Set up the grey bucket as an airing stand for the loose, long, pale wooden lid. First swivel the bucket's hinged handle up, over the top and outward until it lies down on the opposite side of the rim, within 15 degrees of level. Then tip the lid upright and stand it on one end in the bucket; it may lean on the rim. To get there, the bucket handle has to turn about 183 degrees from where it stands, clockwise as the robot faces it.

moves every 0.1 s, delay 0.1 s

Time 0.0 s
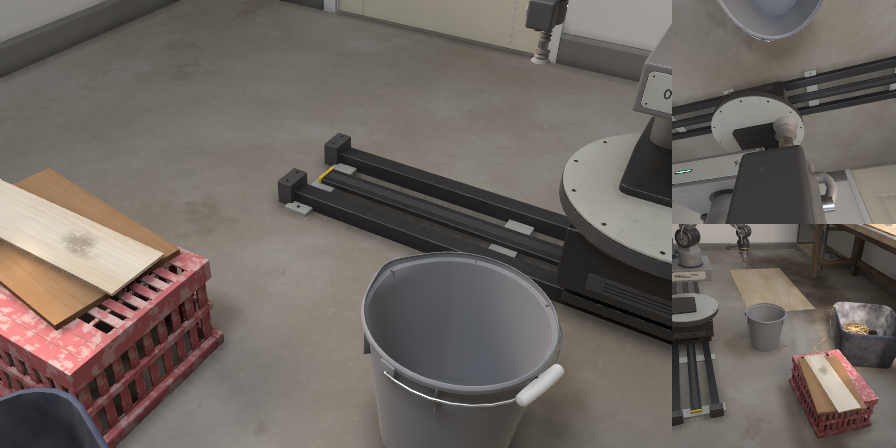C537 R565596466500600500415500553040e623487493

hold
R500502500
R500508500e500508500
R500515500e501516500
R500521500e500521500
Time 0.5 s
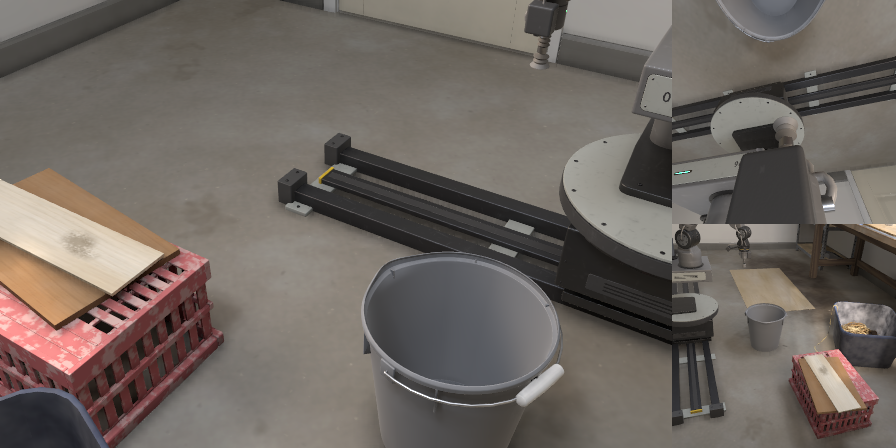C537 R565601466500600500415500553040e623491493

R500526500e497522499
R500525500e497522499
R500521500e500521500
R500520500e501521500
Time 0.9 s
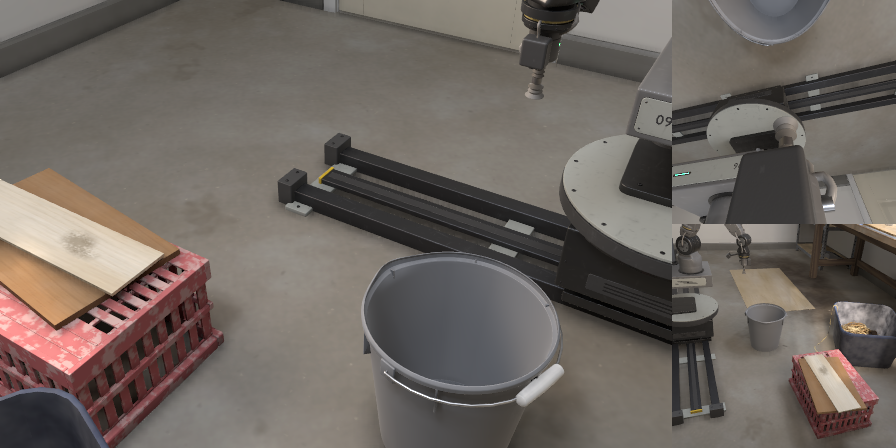C537 R565610466500600500415500553040e622501492

R500521500e500521500
R500520500e500520500
R500520500e500520500
R500520500e500520500
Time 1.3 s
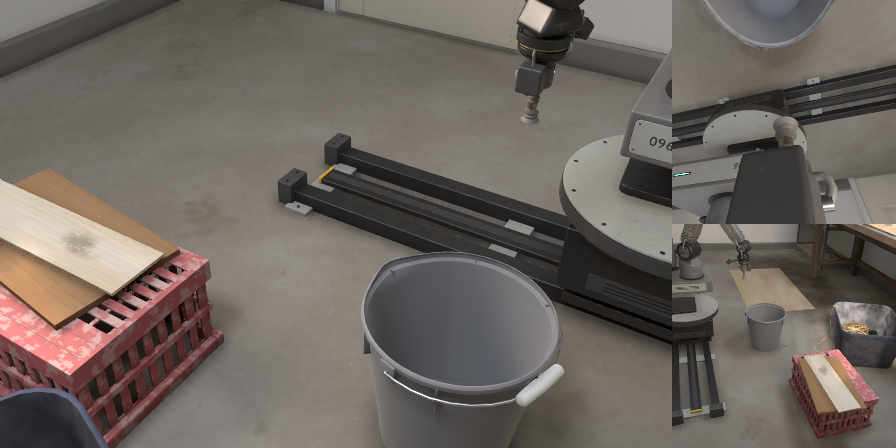C537 R565620466500600500415500553040e622510492

R500516500e503519501
R500509500e505515502
hold
hold
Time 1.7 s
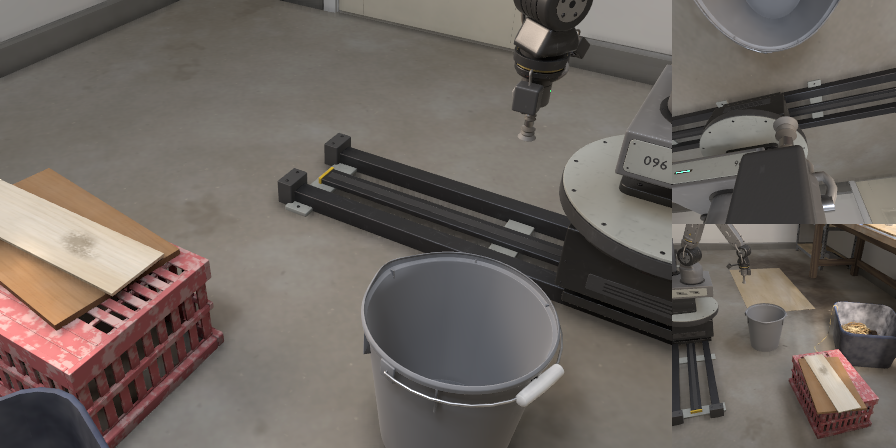C537 R565624466500600500415500553040e624516493

hold
hold
hold
R503508488501500501500
R505517475503500503500
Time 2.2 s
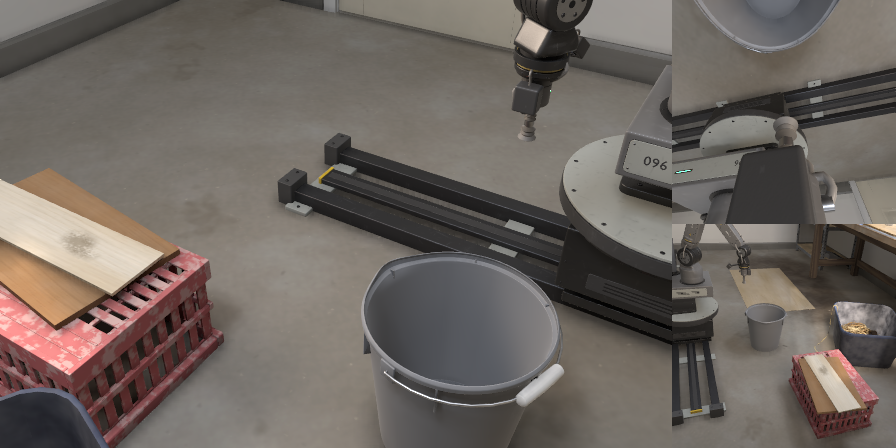C537 R565625464499600500415499553040e623516492

R506523465507500506500
R507526460510500509500
R509528458512500510500
R508528459512500510500
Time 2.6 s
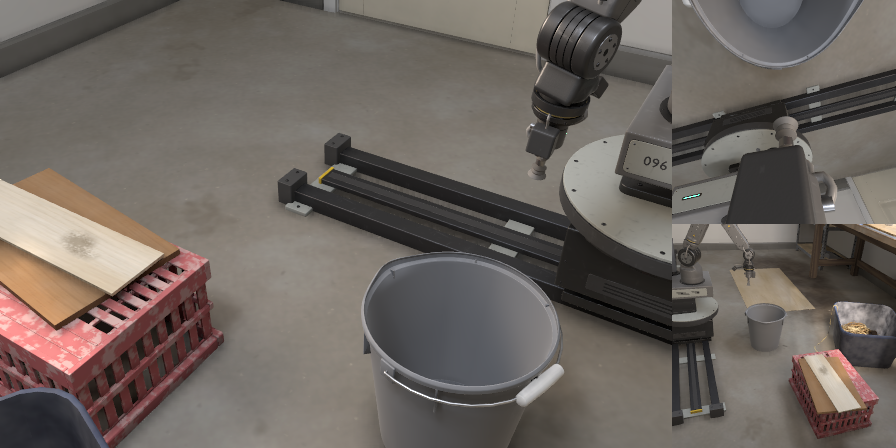C537 R568635450490599512416485552040e618522476

R508529459512500511500
R507529459512500511500
R507530459512500510500
R507531459512500510500
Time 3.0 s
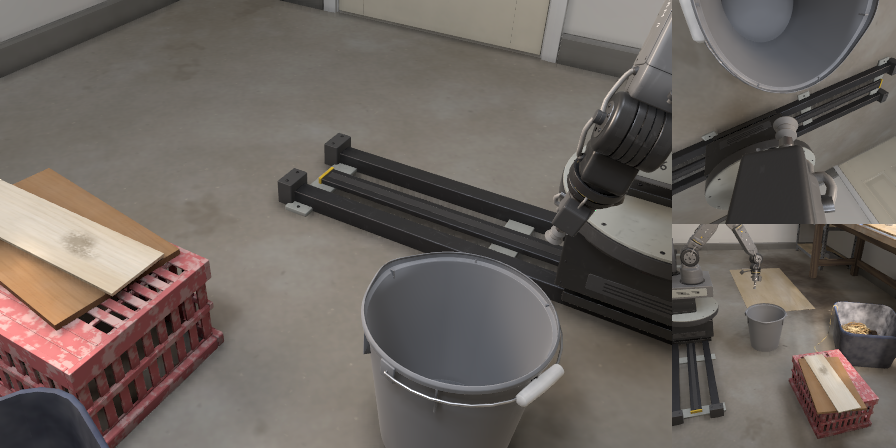C537 R572650429474591533421460546040e620535453

R507531460512500511500
R506532461511500511500
R505534463511500511500
R504536464512500510500
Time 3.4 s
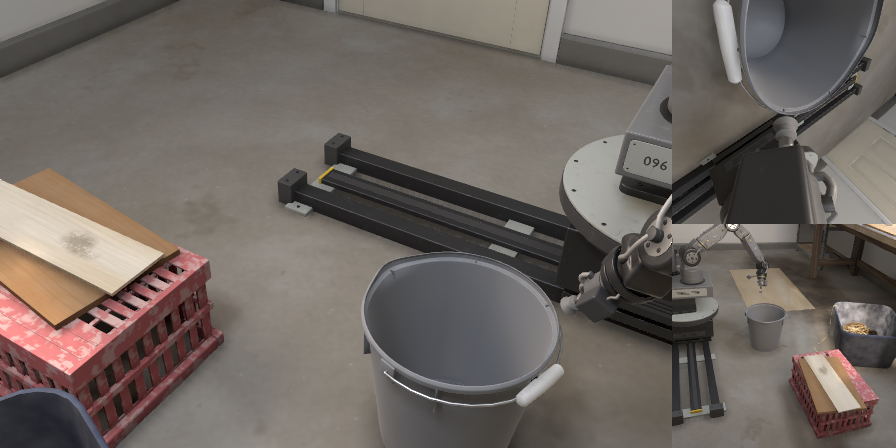C537 R574664412460578548429440538040e626557433

R503538466512499510500
R501540471511499510500
R498538483508499507500
R495532494504500504500
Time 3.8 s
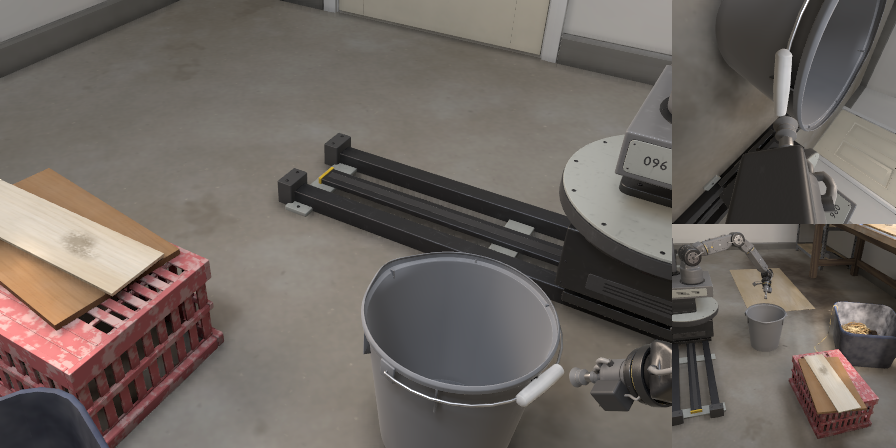C537 R575679400451564559437427527040e628587423

R496518498
R498507500
hold
hold
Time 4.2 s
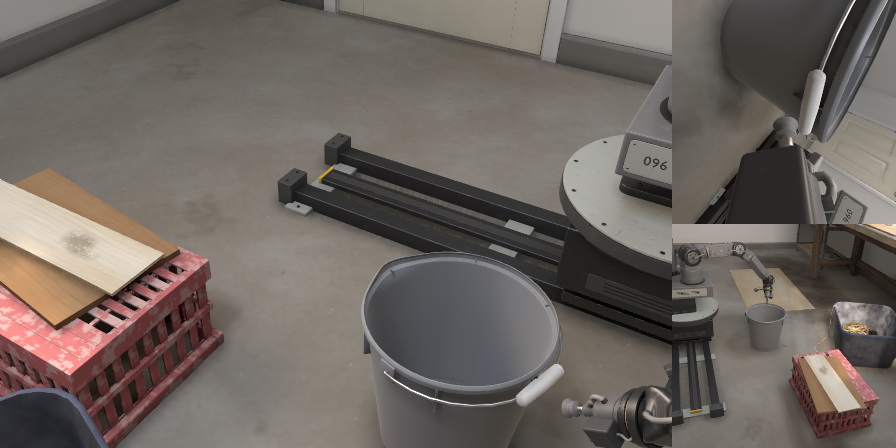C537 R574686400450562561439425526040e628593423

R492509507
R485519514501500500500
R484518517
R488509515
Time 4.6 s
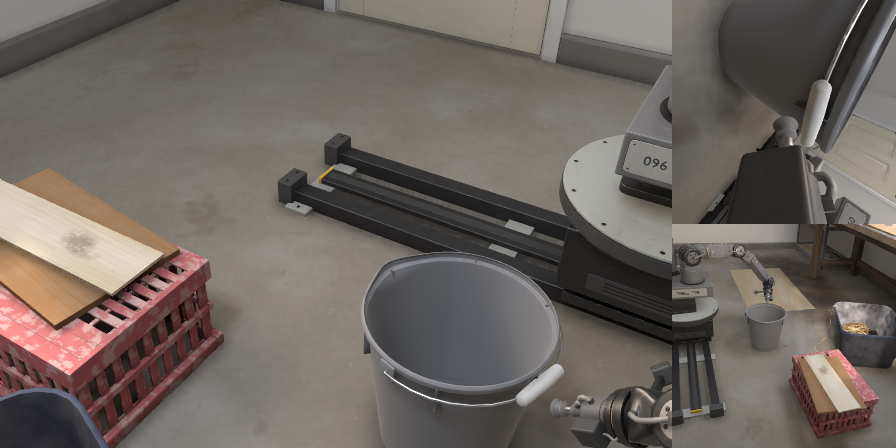C537 R569691404450561561439425525040e625597424

R493497510
R497485503501500501500
R499477500502500501500
R499474502502500502500
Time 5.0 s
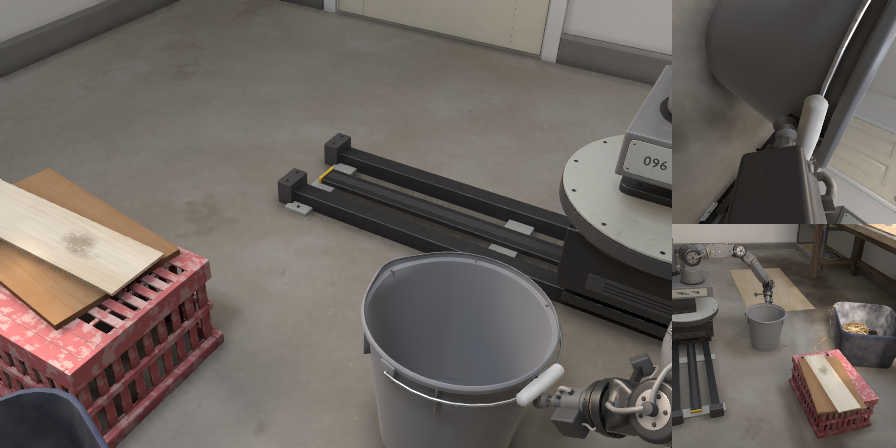C537 R567686407449560562440424524040e625591424

R497469504504500504500
R495465506507500505500
R490462512508500506500
R485462518509501507500
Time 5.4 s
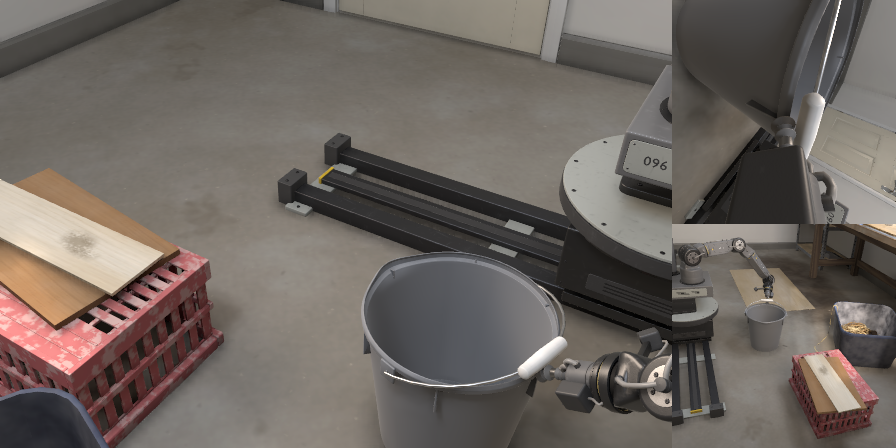C537 R565674409446552566444419518040e628582424

R481466523509501507500
R477472528508500507500
R473479532508500507500
R471485535507500506500
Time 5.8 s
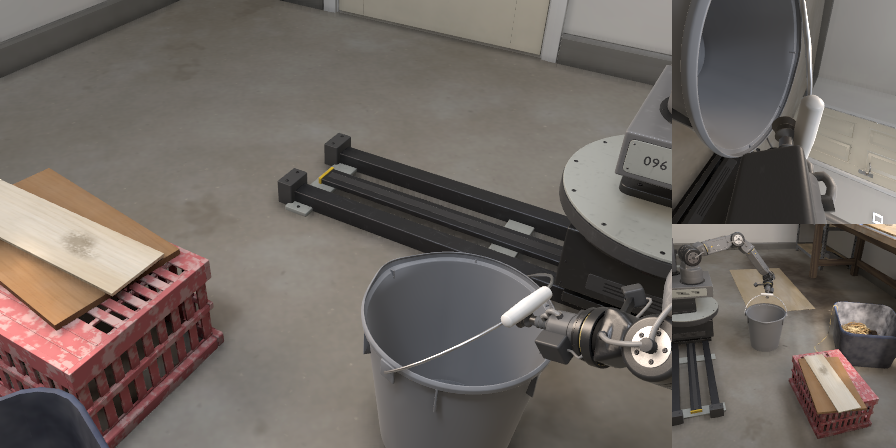C537 R556660421441538572453412508040e628576425

R471489535507500506500e489500503
R471491535507500506500
R473494534507500505500
R475495531506500504500
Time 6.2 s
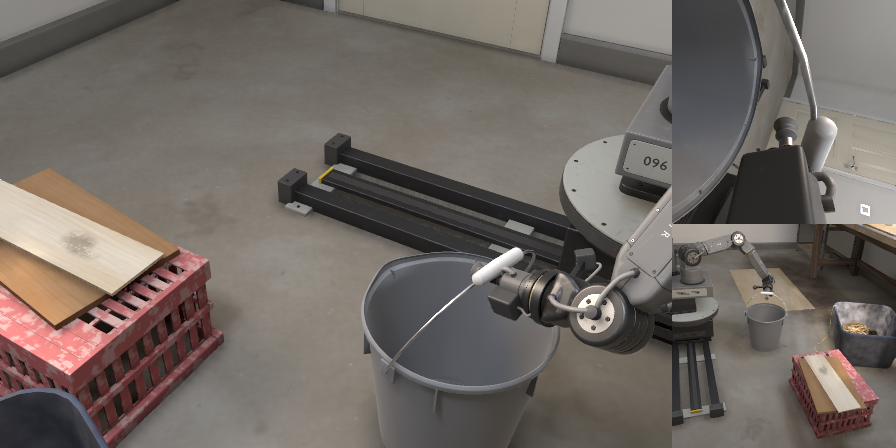C537 R541655438438523575462408497040e623577427

R476498529503500503500
R478502526500500501500
R481506523496500497500
R483511521492500493500
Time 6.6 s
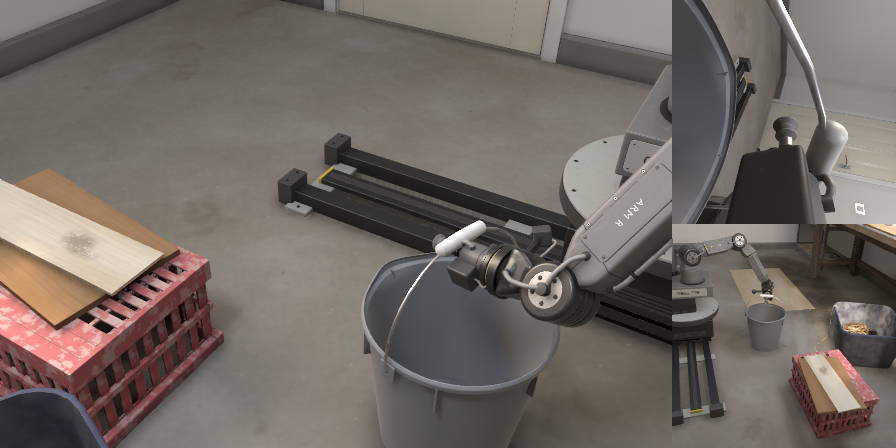C537 R532655450439523576462407497040e617578428

R485514518489500491500
R487518515487499489500
R489521513486499488500
R490522513486500488500
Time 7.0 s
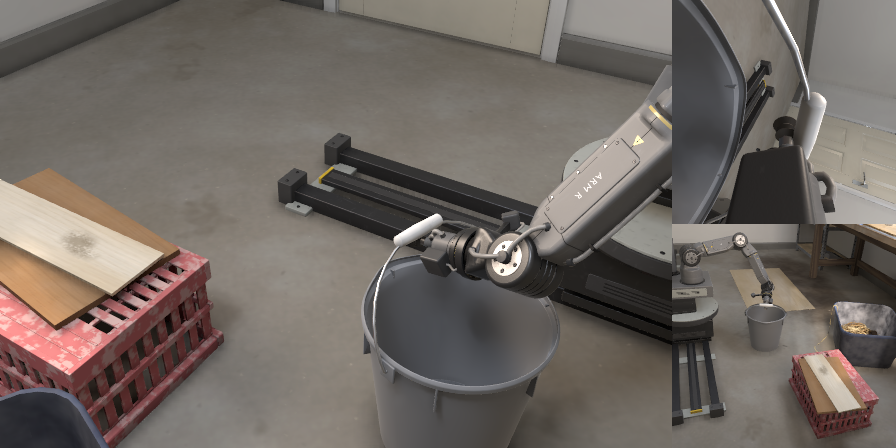C537 R526663457443545569448415513040e608573434

R492524510486500489500
R493526508487500490500
R495524506489500491500
R497519504491500493500
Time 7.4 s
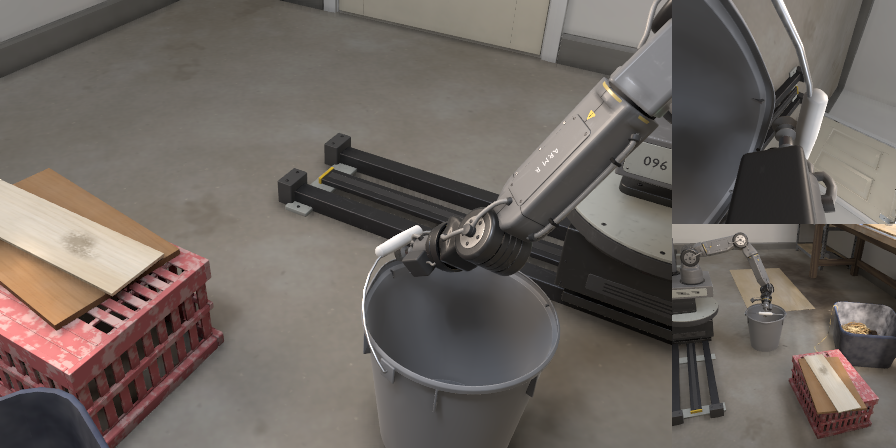C537 R523673460451564560437427527040e598572441

R504504495495500496500
R510491488
R508491490
R503497497
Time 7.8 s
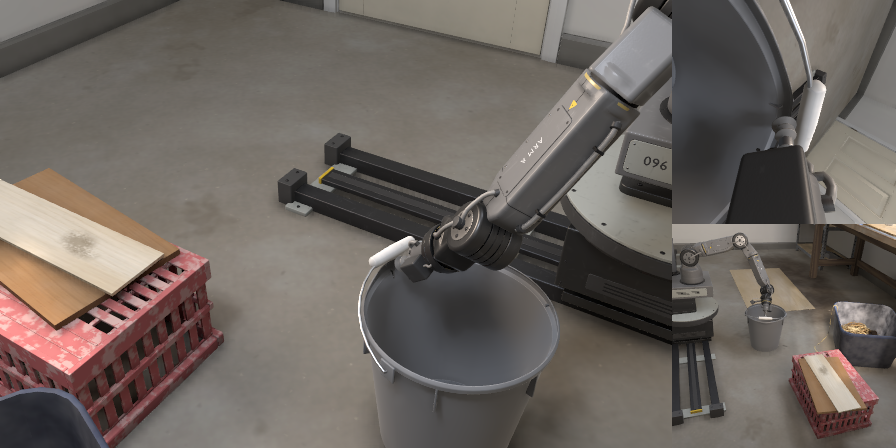C537 R525674458454570555434432531040e599569442

hold
hold
R501492490497500498500
R502484479494500495500
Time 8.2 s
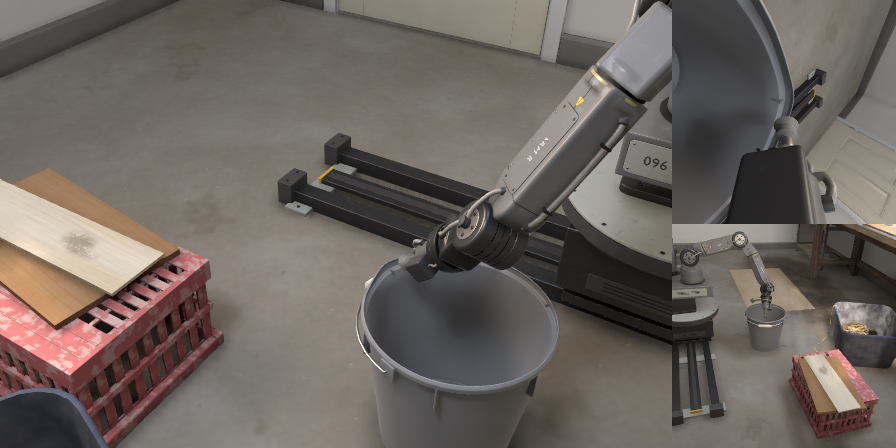C537 R525672456455571554433433532040e599567443

R501484472491500492500
R499490467488500490500
R497493464486500489500
R496494464486500488500
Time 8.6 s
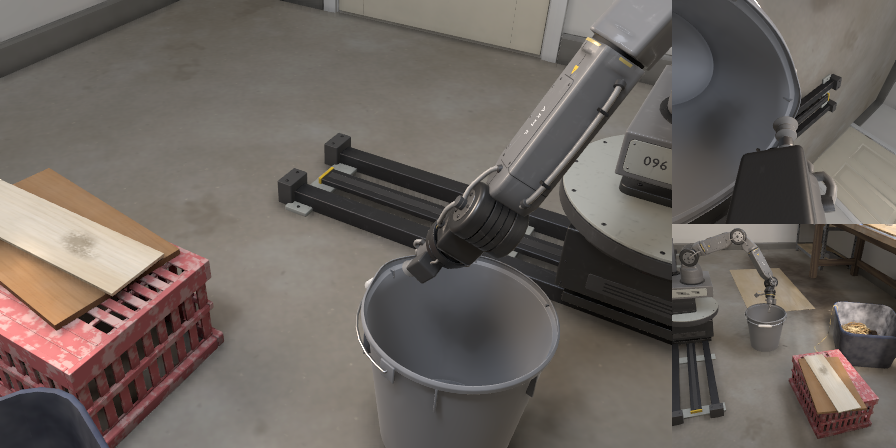C537 R525667442466585541425449542040e594561451

R496495464486500488500
R496497464486500489500
R496498464487500489500
R496498463487500489500
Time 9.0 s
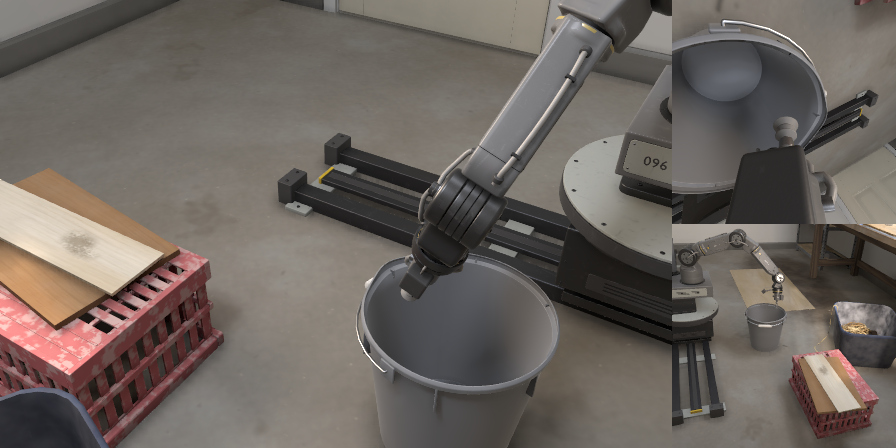C537 R524665428480595525419470550040e586564458

R496499463486500489500
R496500464486500489500
R496500467489500491500
R496500471492500494500
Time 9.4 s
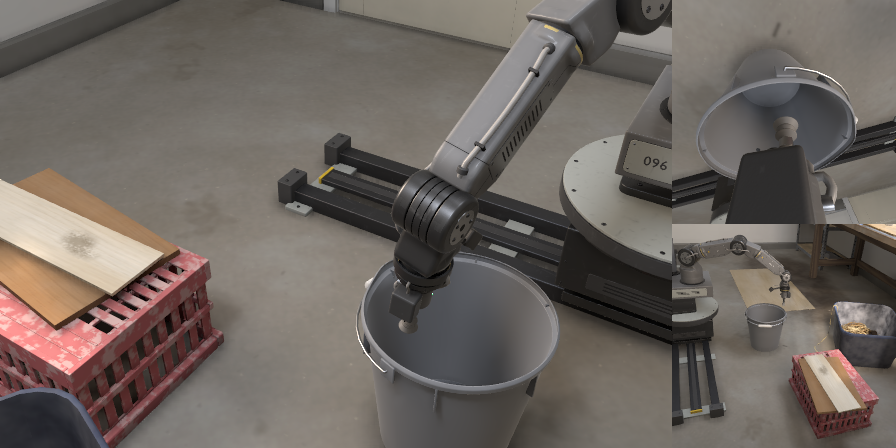C537 R522664412496600506416493553040e581575460

R498500482495500497500
hold
hold
hold
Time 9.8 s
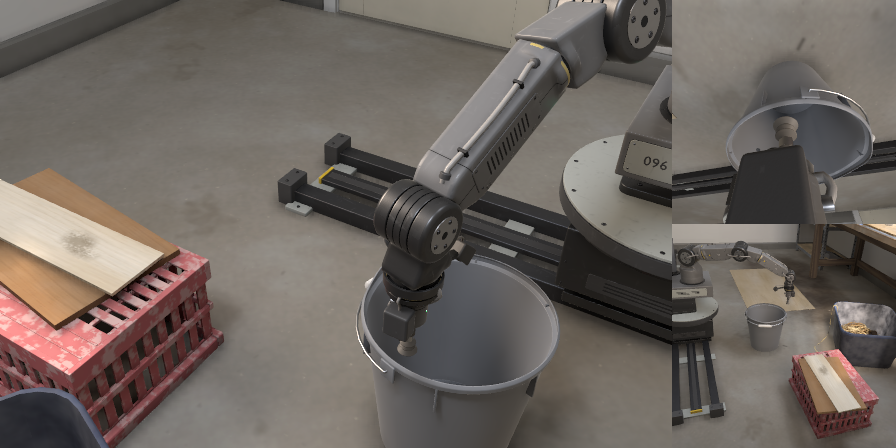C537 R521664405500600500416500554040e581579459

B500498500
B500493500
B500486500
B500479500
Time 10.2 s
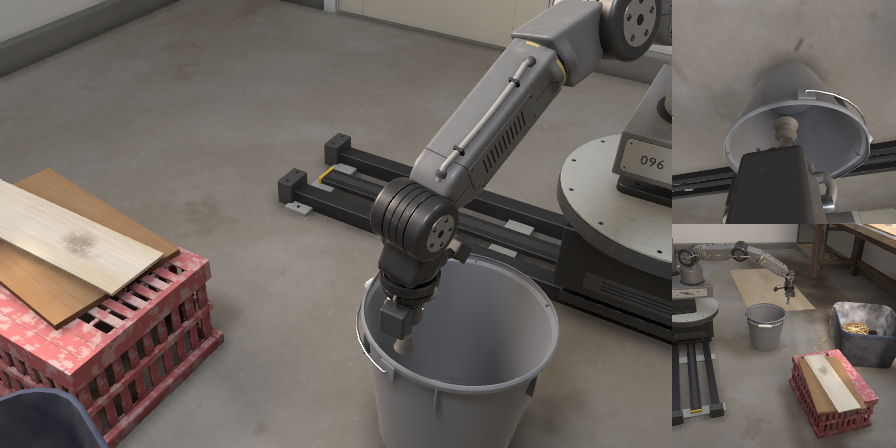C537 R518664407500600500416500554040e578579460

B500472500
B500465500
B500459500
B500453500
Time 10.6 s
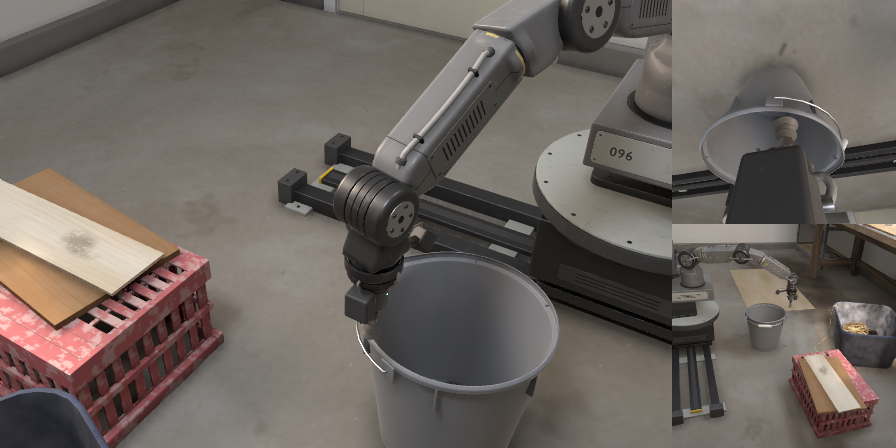C537 R506664415500600500416500554040e566579468

B500448500
B500443500
B500439500
B500436500
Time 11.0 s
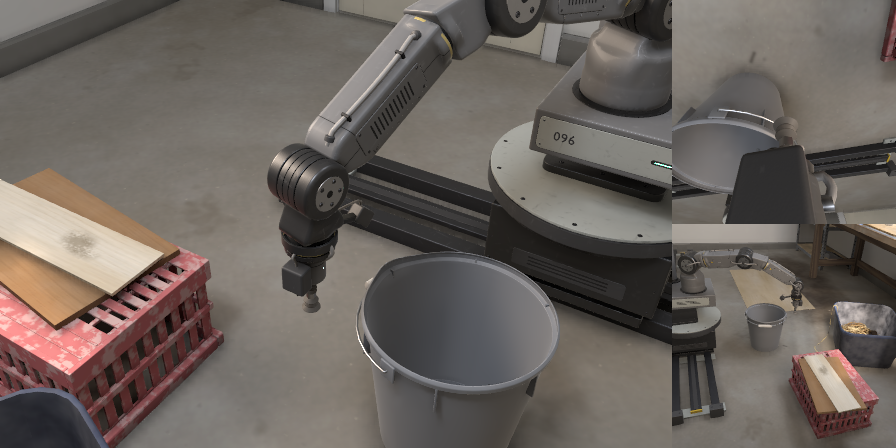C537 R482664430500600500416500554040e545579482

B500433500
B500431500
B500429500
B500429499
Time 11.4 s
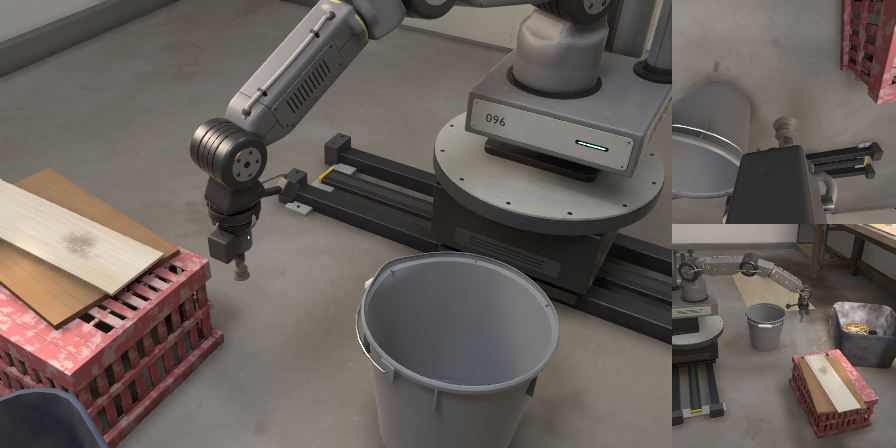C537 R456664447500600500416500554040e519579498

B500429499
B500431500
B500432500
B500435500
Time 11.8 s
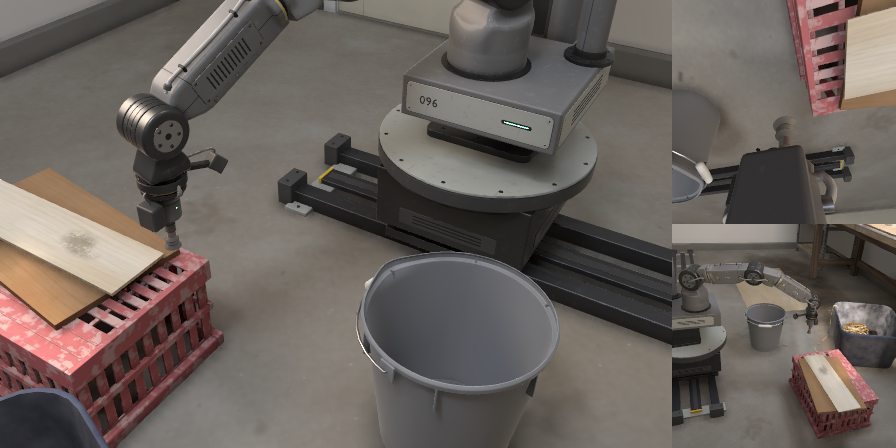C537 R433664461500600500416500554040e492579515

B500438500
B500442500
B500446500
B500452500
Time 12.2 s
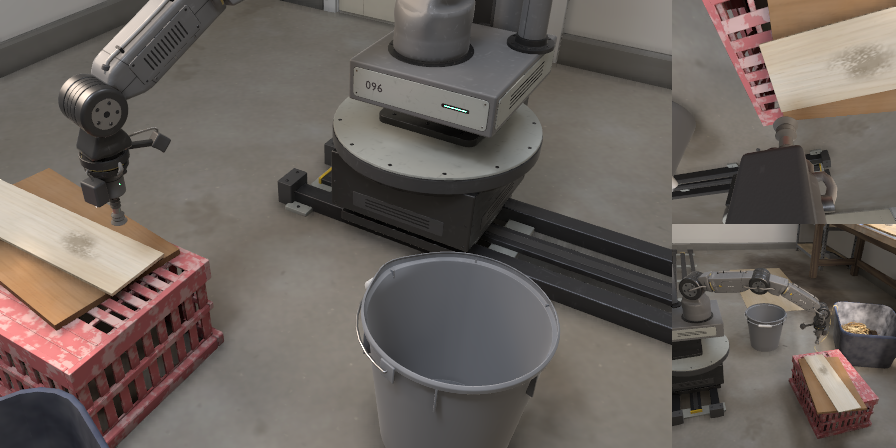C537 R408664477500600500416500554040e470579529

B500457500
B500463500
B500469500
B500477500
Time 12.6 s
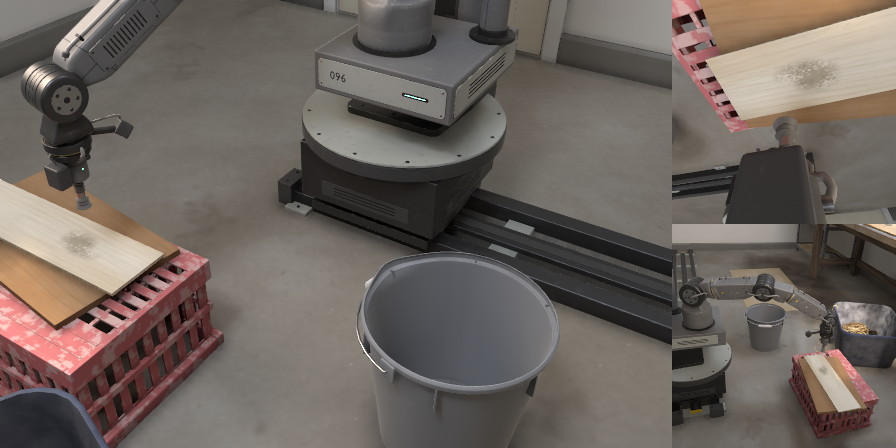C537 R396664484500600500416500554040e456579538

B500484500
B500491500
hold
hold
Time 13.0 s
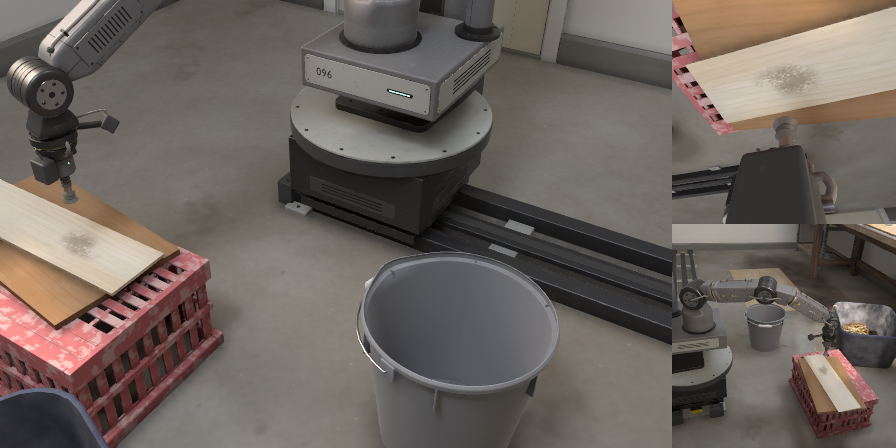C537 R393664487500600500416500554040e452579540

R499512501
R498525502
R499536502
R499540501500500500460
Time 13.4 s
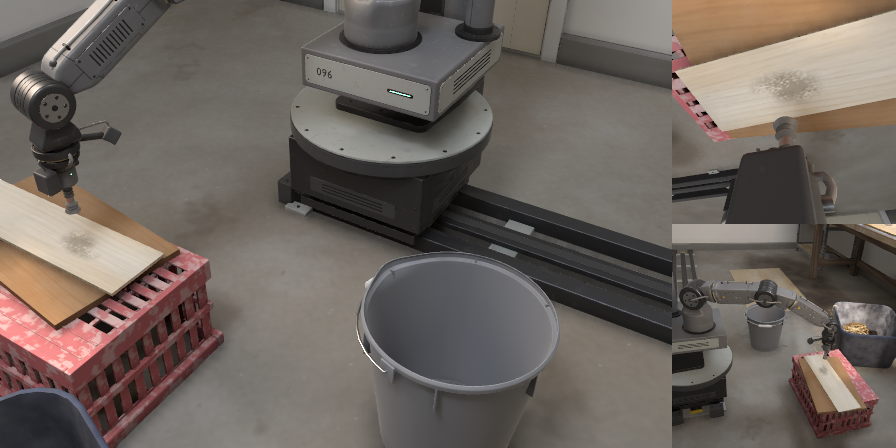C537 R392676488500600500416500554040e452587539

R499538501
R499531501
R500522500
R500514500
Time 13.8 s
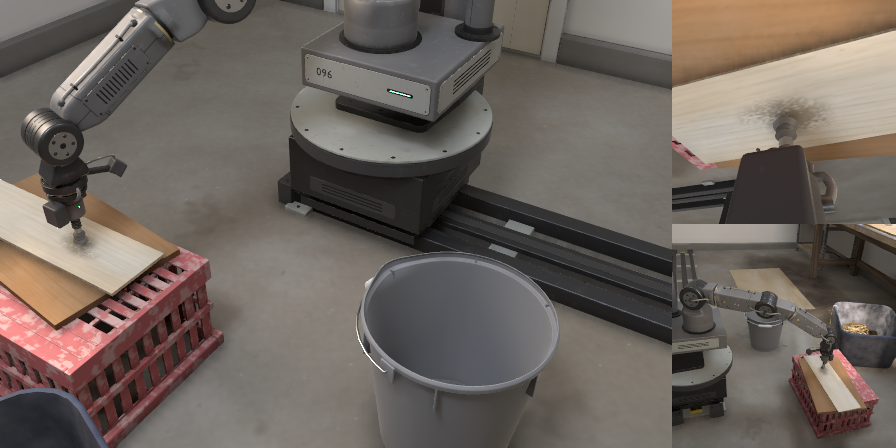C537 R392688488500600500416500554000e452600538

hold
R500500500
R500494500
R500484500
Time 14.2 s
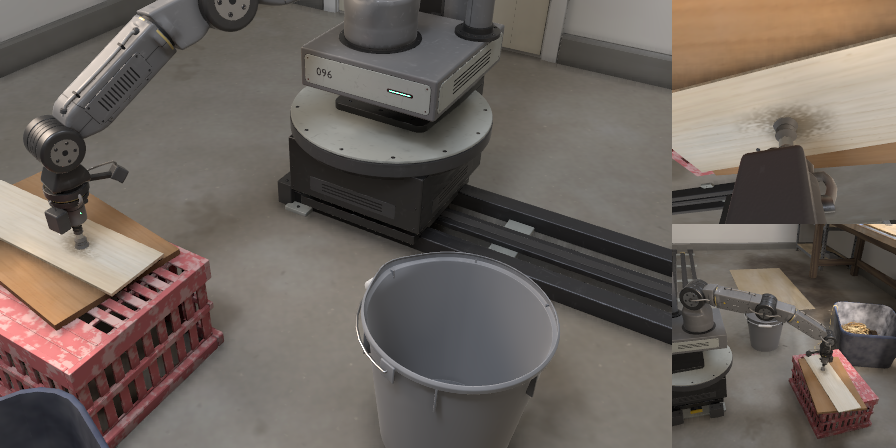C537 R392688488500600500416500554000e452600538

R499471500
R500465500
R500476500
R500492500
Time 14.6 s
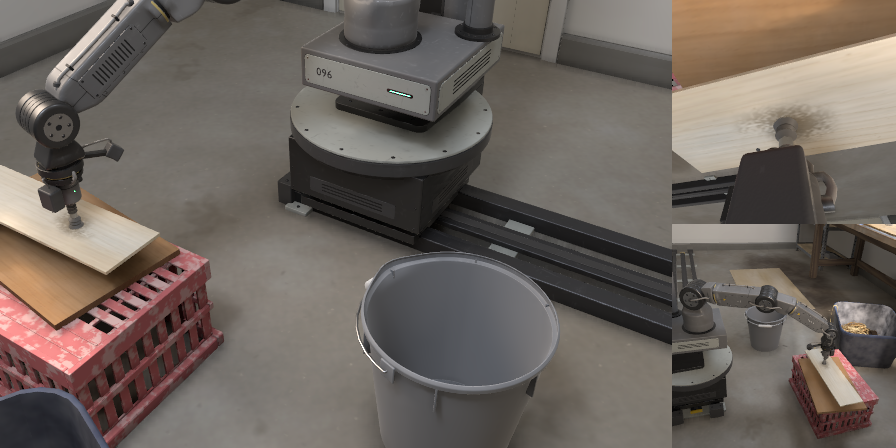C537 R392676488500600499416500554000e452588539

hold
R500499500
hold
R502499499
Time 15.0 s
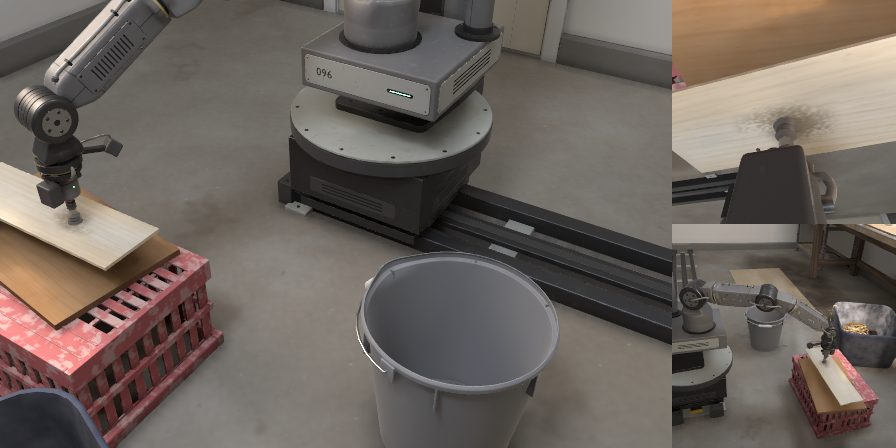C537 R392676488500600500416500554000e451588539

R513498494
R526495489500500499500
R538489484498500498500
R545483482497500496500
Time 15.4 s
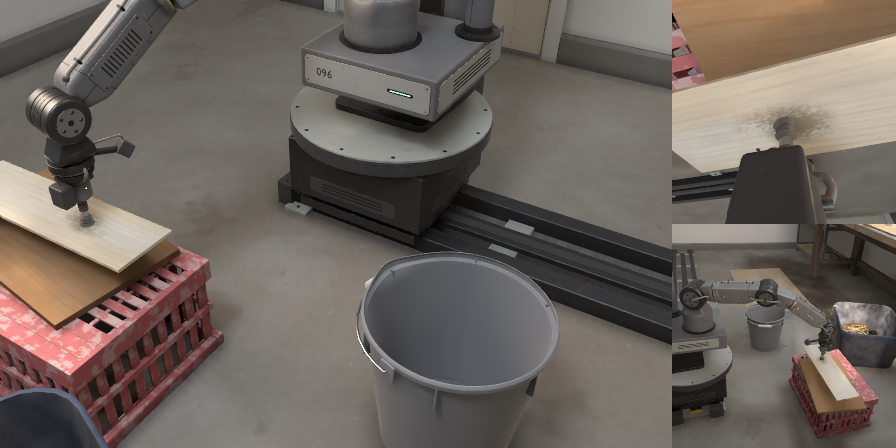C537 R402673483502600498416502554000e454579537

R547477481496500493500
R546474481496500492500
R546471481495500491500
R546470481494500491500
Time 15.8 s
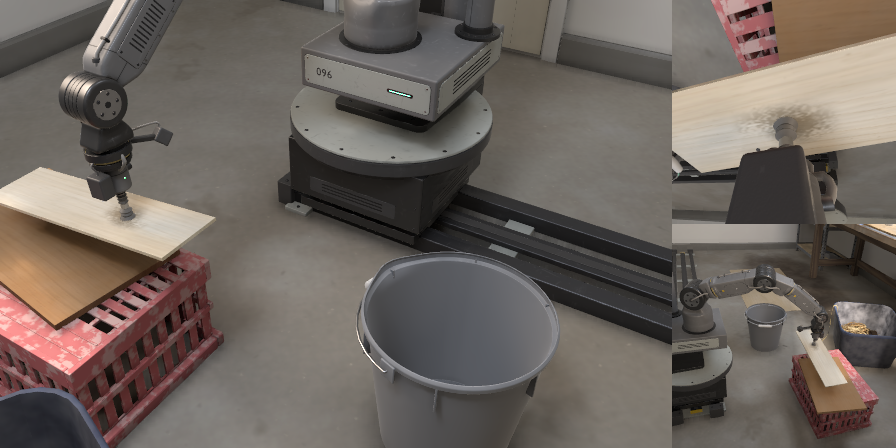C537 R425661474514599490417517553000e459565538

R545469482494499490500e506477509
R545469482495499490500e505480509
R545469482495500490500e507480507
R546469482494500490500
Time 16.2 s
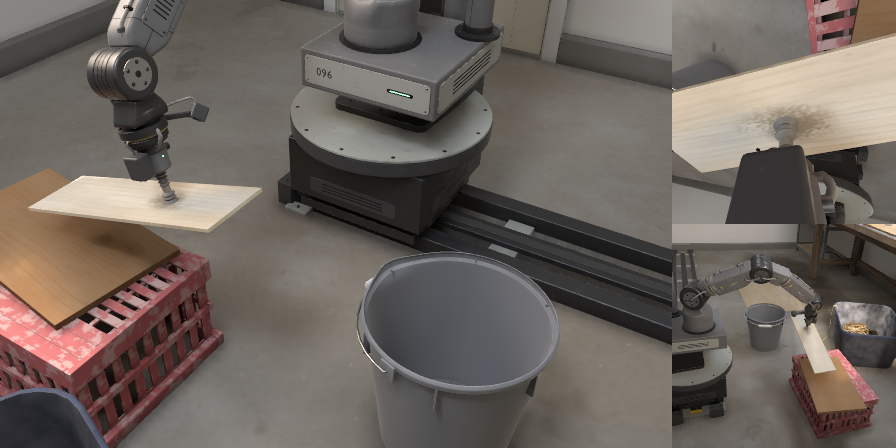C537 R443649467526595483420531551000e462554541

R545469483493500490500
R545468483493500490500
R545469483494500489500
R545469483494500489500
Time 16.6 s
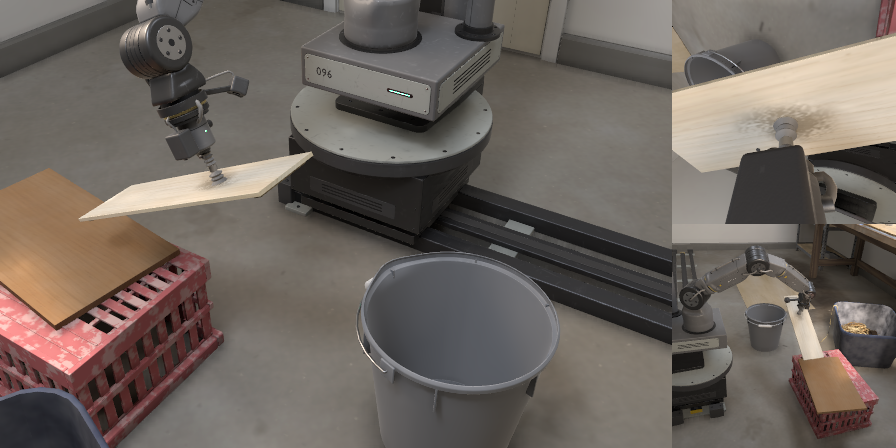C537 R466634458542586473427550547000e466547544

R545469484493500489500
R545469484492499489500
R545469484492499488500
R546469485492500488500
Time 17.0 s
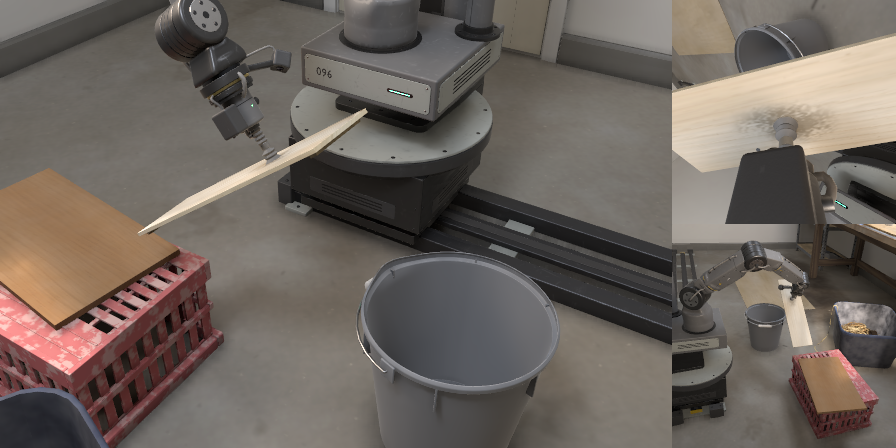C537 R486620451556574464437567540000e468543546

R547470485492500487500
R547471485492500487500
R547472485492500487500
R548473485491500486500
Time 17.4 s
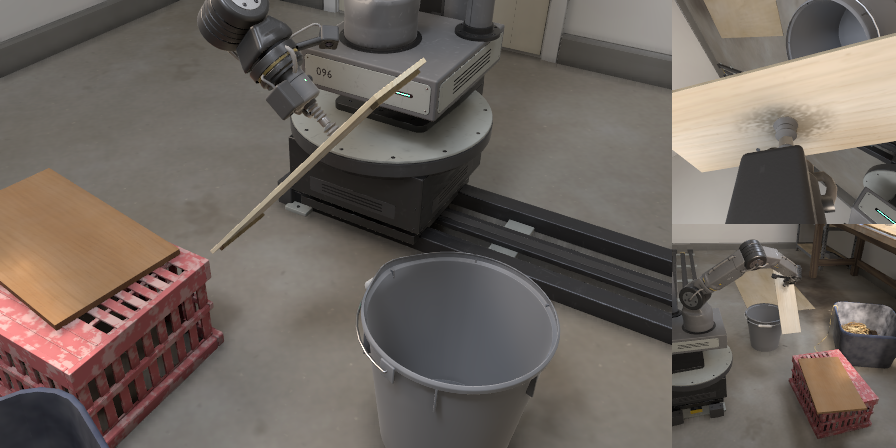C537 R507607444569557456452582530000e468543546

R549475486491500485500
R549476486491500485500e488522492
R550479486490500485500e486529488
R550483485490500484500e488535483
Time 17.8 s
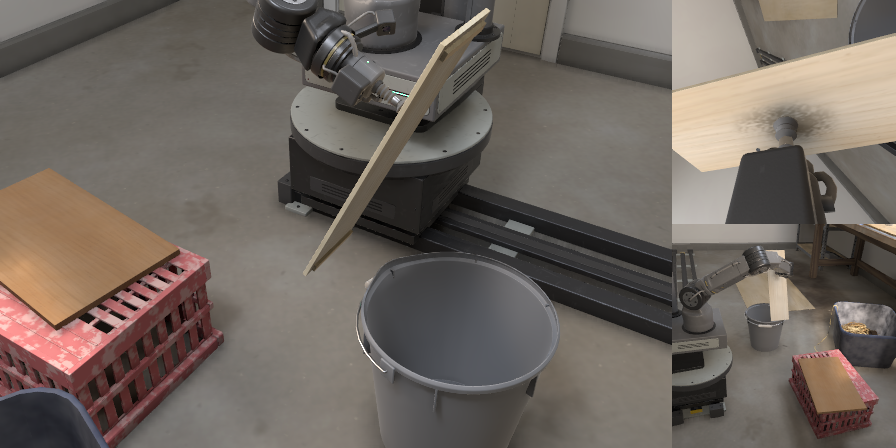C537 R527598439579536450470593519000e463552542

R550492484491500486500
R550502482492500488500
R548515481495501492500
R544529481498501496500
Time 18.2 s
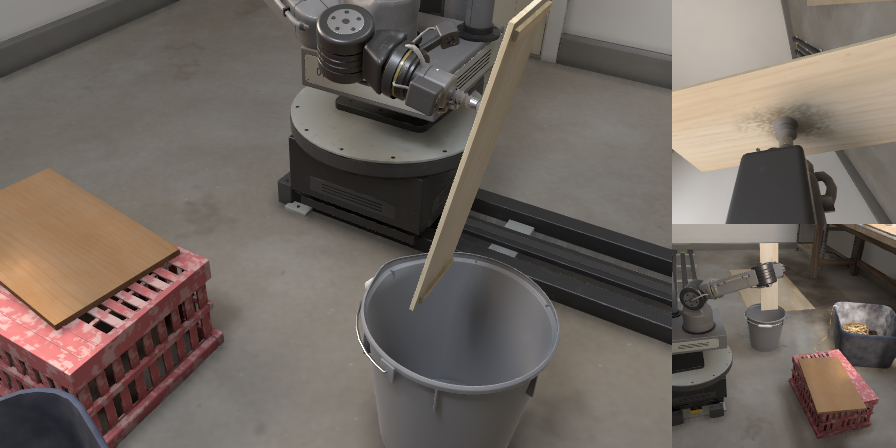C537 R551600430583515447487599508000e463570530

R535540484499500499500
R527549487
R518555491
R511557494
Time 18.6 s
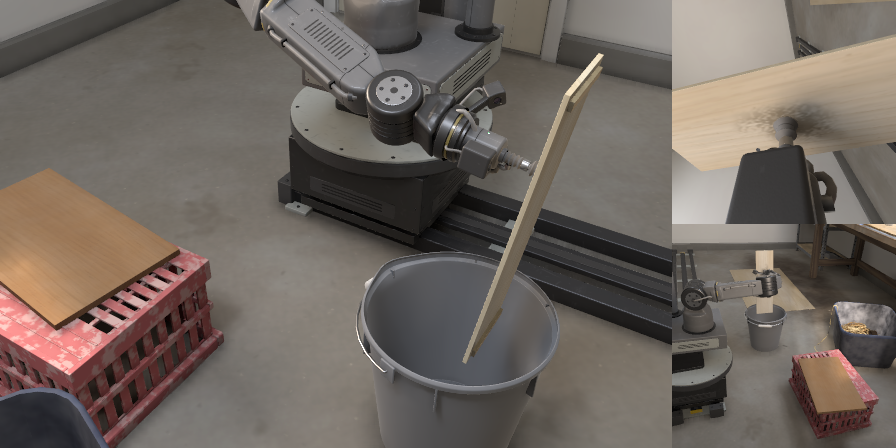C537 R561619425583514447488599507000e470589519

R507558496
R506558497
R505557497
R505556498
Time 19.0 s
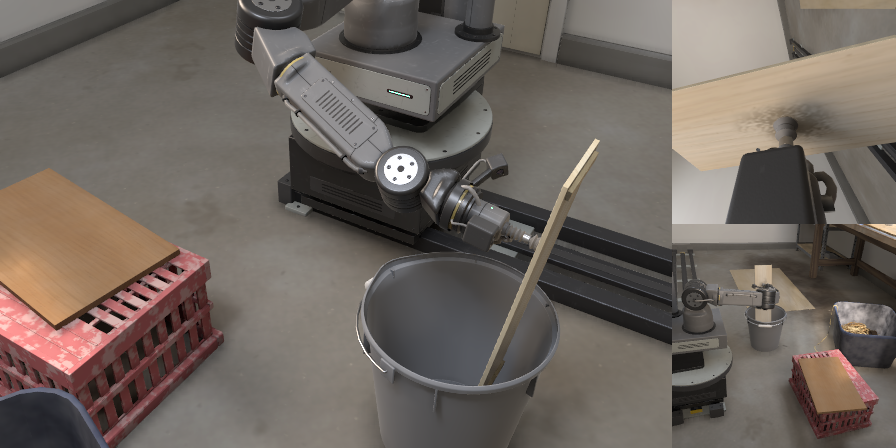C537 R563644423583514447488599507000e475608517

R504552498
R503544498
R504532497
R506521496
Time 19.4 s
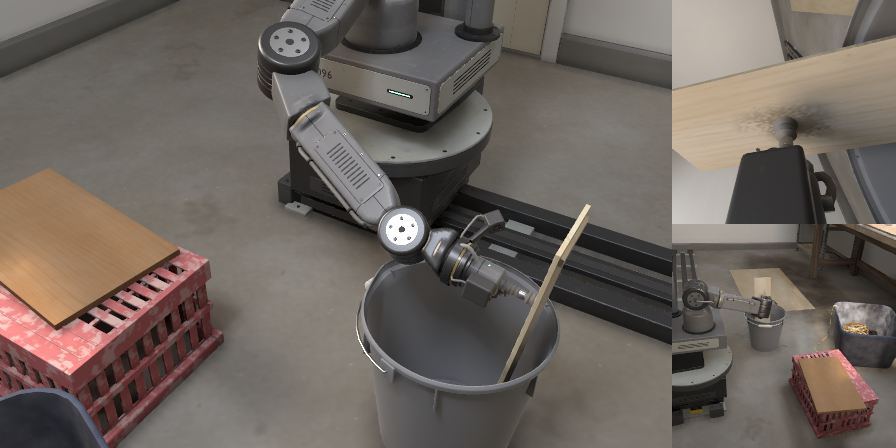C537 R565663422583514447488599507000e482621516

R508514496
R507512495
R504513497
R501513500
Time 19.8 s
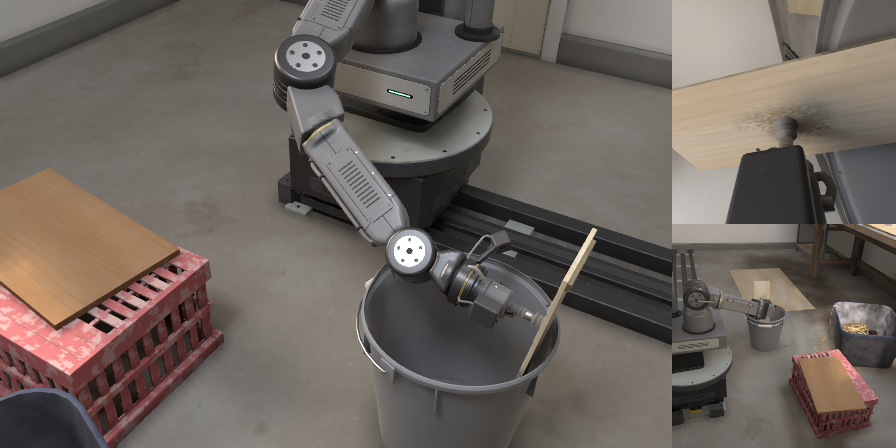C537 R568670420583515447487599508000e487625515

R500508501
R499505500
hold
hold
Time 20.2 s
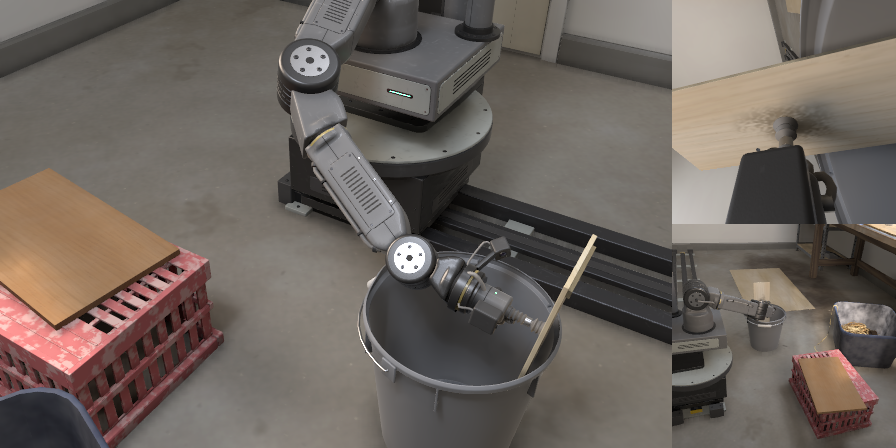C537 R568671420583514447488599507000e488626515

R499503500500500500530
hold
R498503501
R495501502
R488493507
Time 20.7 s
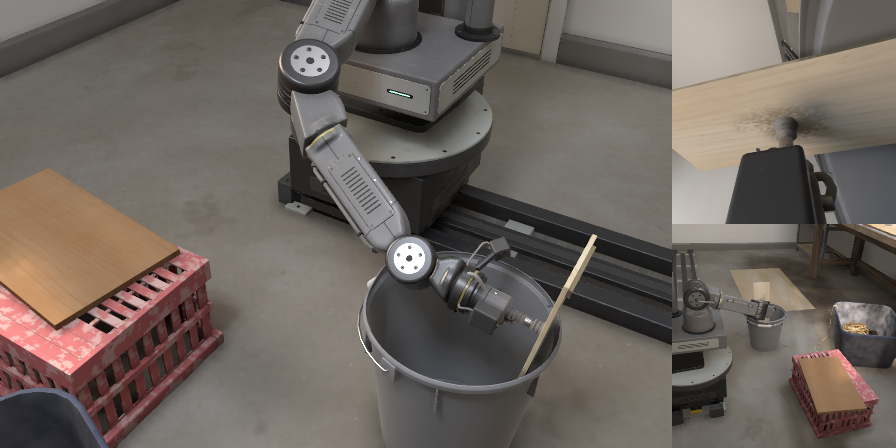C537 R567672421583515447487599507040e487626516

R480485512
R474473516
R472463518
R473459516
